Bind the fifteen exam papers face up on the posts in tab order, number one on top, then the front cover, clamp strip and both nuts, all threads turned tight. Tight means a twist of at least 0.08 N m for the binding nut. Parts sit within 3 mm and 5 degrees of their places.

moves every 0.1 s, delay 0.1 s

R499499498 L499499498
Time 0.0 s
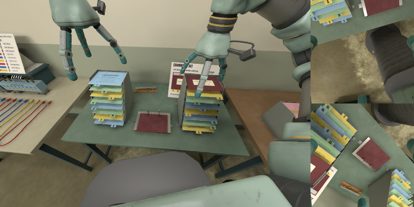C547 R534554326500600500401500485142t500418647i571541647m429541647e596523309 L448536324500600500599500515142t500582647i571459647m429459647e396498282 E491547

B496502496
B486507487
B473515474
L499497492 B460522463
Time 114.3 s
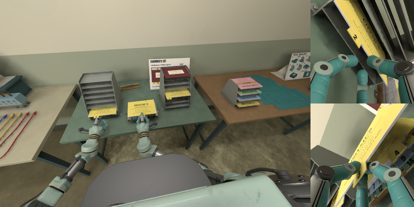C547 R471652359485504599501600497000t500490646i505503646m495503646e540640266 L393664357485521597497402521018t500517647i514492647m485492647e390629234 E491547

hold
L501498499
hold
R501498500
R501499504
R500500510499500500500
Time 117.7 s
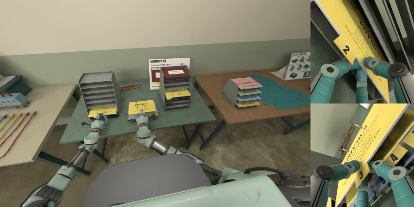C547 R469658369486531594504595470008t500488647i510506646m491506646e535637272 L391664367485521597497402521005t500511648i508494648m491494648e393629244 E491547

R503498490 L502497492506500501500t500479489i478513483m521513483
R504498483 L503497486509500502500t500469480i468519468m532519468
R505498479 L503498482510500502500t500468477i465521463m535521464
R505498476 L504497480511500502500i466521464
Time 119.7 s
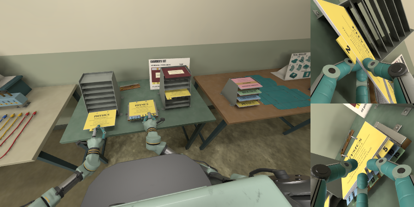C547 R485653360486528595504596472018t500483647i515508646m485509647e551641264 L397661338485499599500400499000t500509646i504496646m495496646e382624225 E491547

R563482534504500501500 L552480493498500500500
R564483534504500501500 L560478506497500500500e522516507
R564484533504500501500 L565479514e530520517
R564487533504500500500 L567482520e536523524
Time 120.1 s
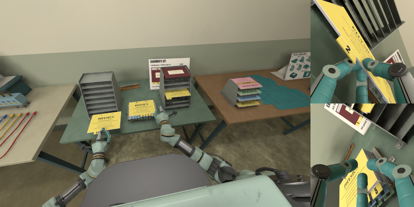C547 R505648371485524596503597476018t500483647i515508646m485509647e568636269 L410657332484502599500400502000t500509646i504496646m495496646e385627220 E491547

R565492532 L568488523499501500500
R565497531 L568492526
R565500529 L568495527
R561503526 L567496527
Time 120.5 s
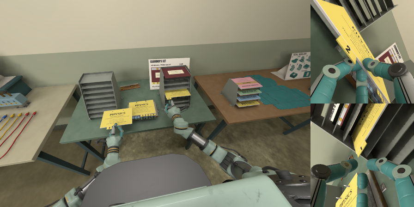C547 R522645380485521597503598479018t500483647i515508646m485509647e582629273 L428653338485503599500400503000t500509646i504496646m495496646e398634227 E491547

R551503522 L567497528
R538502516 L565497530
R523501509 L561498532
L556499533
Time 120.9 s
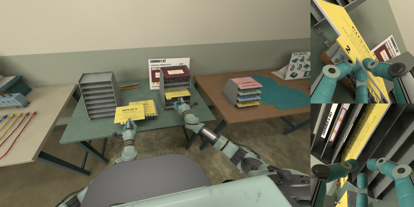C547 R540646388485521597503598479018t500483647i515508646m485509647e591623275 L449652347485503599500400503000t500509646i504496646m495496646e415640237 E491547

L545499528
L534499522
L520499513
hold
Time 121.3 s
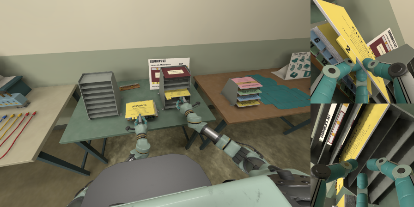C547 R544647390485521597503598479018t500483647i515508646m485509647e592622275 L468652357485503599500400503000t500509646i504496646m495496646e430640247 E491547

hold
hold
R499498499
hold
hold
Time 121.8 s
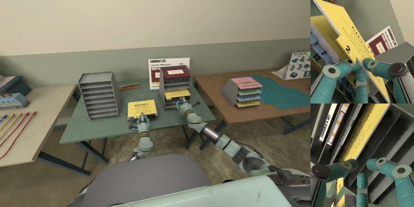C547 R544646390485521597503598479018t500483647i515508646m485509647e592622275 L471652359485503599500400503000t500509646i504496646m495496646e433640249 E491547

hold
R498497499 L498499498
hold
L498499498
R498498498
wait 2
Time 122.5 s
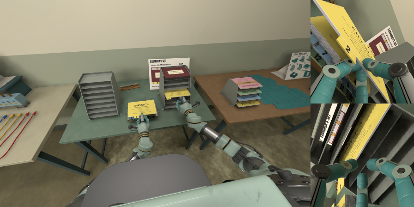C547 R544646390485521597503598479018t500483647i515508646m485509647e592622275 L470652359485503599500400503000t500509646i504496646m495496646e432640249 E491547

hold
L498499503
L497500509500499500500e500496512
L496501517499499500500
L495502522
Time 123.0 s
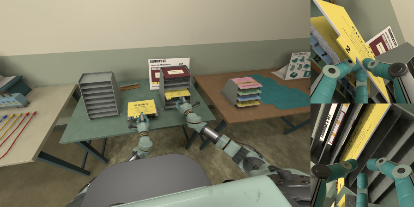C547 R544646390485521597503598479018t500483647i515508646m485509647e592622275 L470653360485503599500400503000t500509646i504496646m495496646e432640250 E491547

L495503522498500500500
L495505518
L497505511499500500500
L498505506499500500500
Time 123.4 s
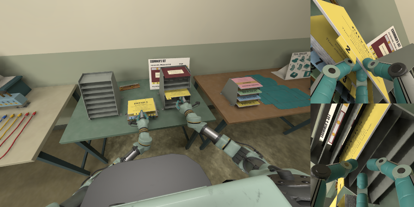C547 R544646389485521597503598479018t500483647i515508646m485509647e592622275 L469654367484505599500400505000t500509646i504496646m495496646e433638256 E491547

L499503502499500500500
L499502500
L499501499499500500500
hold
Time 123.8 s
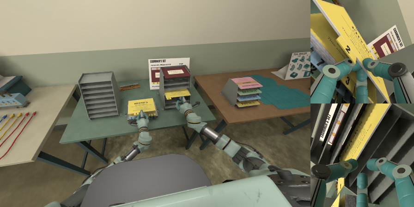C547 R544646389485521597503598479018t500483647i515508646m485509647e592622275 L468656369484507599500400507000t500509646i504496646m495496646e434637257 E491547

hold
hold
R498498504 L499498499497500499500
R497499510 L499498499494500499500
R495499520 L499498499488500498500
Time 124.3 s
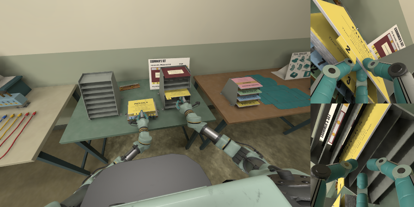C547 R544646390485521597503598479018t500483647i515508646m485509647e592622275 L468656369484508598500400508000t500509646i504496646m495496646e434637257 E491547

R494500527 L499498499484500497500
R494499527 L500497499484500497500
R495499522 L501497499487500498500
R497499513 L500498499492500499500
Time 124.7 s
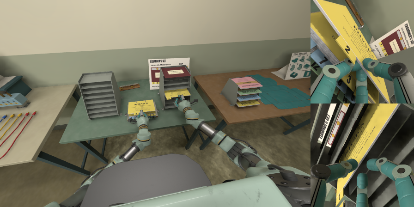C547 R543646396485521597503598479018t500483647i515508646m485509647e588622281 L468657369484520597498402520000t500509646i504496646m495496646e433637257 E491547

hold
Lt500470478
Rt500505500i497498500m504497500 Lt500476485i473517476m527517476
R499498499i496498500m505497500 Lt500492496i490507494m510506494
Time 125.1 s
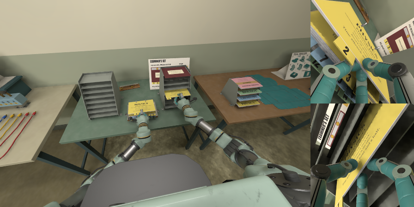C547 R542647401485521597503598479018t500483647i515508646m485509647e586621283 L469657369485529595497404529000t500509646i504496646m495496646e434637257 E491547

Rt500505500i496498500m505497500 Lt500501500i501500500m499500500
Rt500505500i496498500m506497499 Lt500502500i502499500m498499500
Rt500501500i496497500m506497499 Lt500502499i502499499m498499499
Ri496497500m506496499
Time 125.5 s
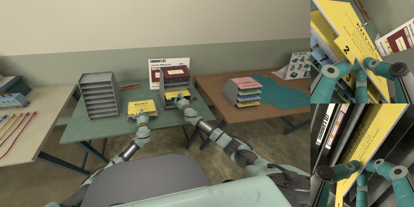C547 R542647401485521597503598479008t500488647i511506647m490506647e586621284 L468657369485529594497404529003t500511647i506494647m493494647e434637257 E491547

Ri495497499
Ri495497499
Rt500509496i491495495m509494494
Rt500521488i478487482m523486481
Rt500530479i467481467m534480466
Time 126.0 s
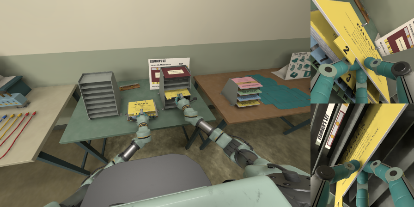C547 R542647401485521597503598479003t500488647i507504647m494504647e586621284 L468657369485529594497404529006t500512646i507493646m492493646e434637257 E491547

Rt500531477i466480464m535479462 Lm500501500
R499498498501500500500m535479463 L500499498i500501500
R500498495503500501500i467480466 L501499494
R500498492505500501500t500529479m534479464 L502499490
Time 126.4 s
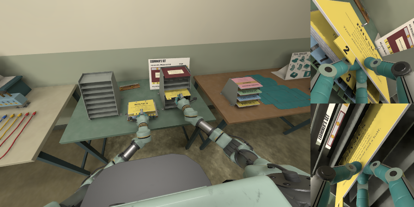C547 R542647401485521597503598479000t500491645i505504645m496504646e586621284 L468657369485529594497404529006t500512646i507493646m491494646e434637257 E491547

Re498505494 L502498490
R500497494e504496502
Re509489509
R500497499e510485513
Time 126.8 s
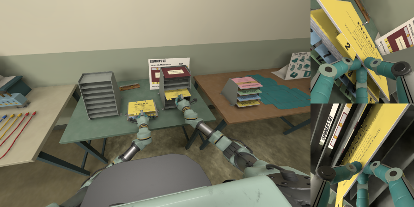C547 R542647399485517597502599483000t500491645i505504645m496504646e585623281 L469657367485529594497404529006t500512646i507494646m491494646e434638256 E491547

R501498495503500501500e507491506 L501499494t500505500i506497500m495498500
R502497486509500501500e501505490 L504497483t500505501m495498501
R504496473513500502500e499517473 L503494471t500504501i506498501m495498501
R505495460515500502500e502521462 L495491463t500501501
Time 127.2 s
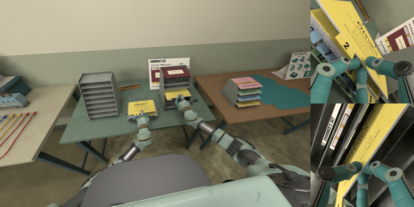C547 R542646398485515598502599485000t500491645i505504645m496504646e588620282 L469657366485529594497404529010t500514646i509493646m490493646e434638254 E491547

R507494449513500502500e510517456 L481488460499500499500
R508494440 L463486462i501500500
R507495436 L449484465m499500500
R503496436 L440484468499500500500
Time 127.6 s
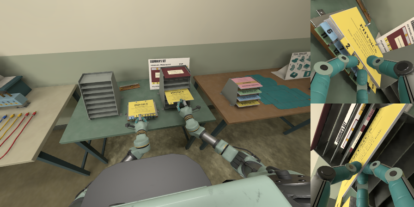C547 R545645384485500599500600500000t500491646i505504645m496504646e591626269 L466654354485530594496405530017t500517647i514491647m486492647e429641245 E491547

R493496443 L437484468
R477497454 L436484469499500500500
R460497466 L436484468
R445498477 L436484468499500499500
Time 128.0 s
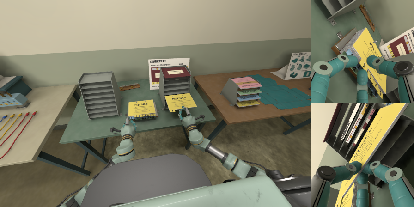C547 R544645366485499599500600501000t500491646i505504645m496504646e596627256 L447649344485531594496405531017t500517647i514491647m485492647e411639235 E491547

R435498483 L435484468
R430498487 L435483469499500499500
R429498487 L437484469
R429499487 L439484470499500500500
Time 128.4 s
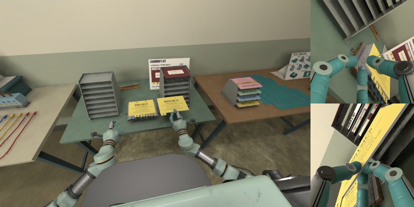C547 R528644361485499599500600501000t500491646i505504645m496504646e585634254 L429646336486532593495405532017t500517647i514491647m485492647e392632224 E491547

R430499488 L447486472499500500500
R430499489 L458488478
R431502492e442511508 L472491485
R432506496499499500500 L485494492
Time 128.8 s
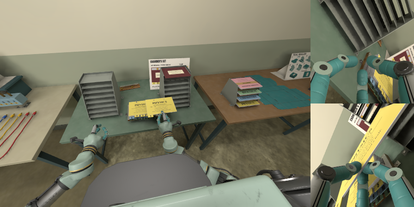C547 R506645357485498599500600501000t500491646i505504645m496504646e567640255 L410641327486534593495406533017t500517647i514491647m485492647e376619214 E491547

R435511502498500500500e443503517
R438515506497500500500e444499519
R446516508496500500500
R458514508
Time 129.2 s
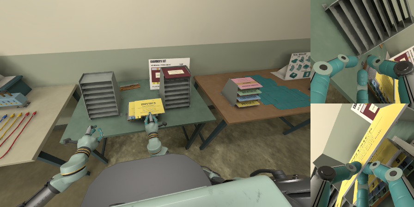C547 R482648357485500599500600500000t500491646i505504645m496504646e549642259 L405640324486534593495406533017t500517647i514491647m485492647e373616212 E491547

R472509506
R485505502
R494501500499499500500
hold
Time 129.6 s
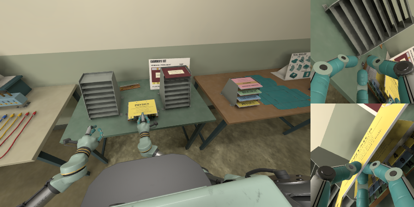C547 R471652360485503599500600497000t500491646i505504645m496504646e539641263 L405640324486534593495406533017t500517647i514491647m485492647e373616212 E491547

hold
hold
hold
hold
